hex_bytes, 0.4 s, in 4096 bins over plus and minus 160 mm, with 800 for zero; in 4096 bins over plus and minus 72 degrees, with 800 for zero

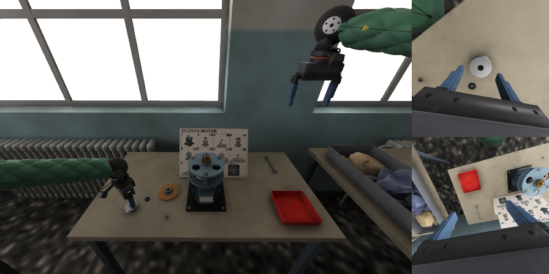R 344 164 510, 0 100 0, -100 0 0, 110. L -371 647 489, 1 100 0, -74 0 68, 72. Base. Head 0 30. Camera 706, 0 51 86, 100 0 0

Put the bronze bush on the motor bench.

8098067F98008008000006F27472C47F58008AE818800800800800800
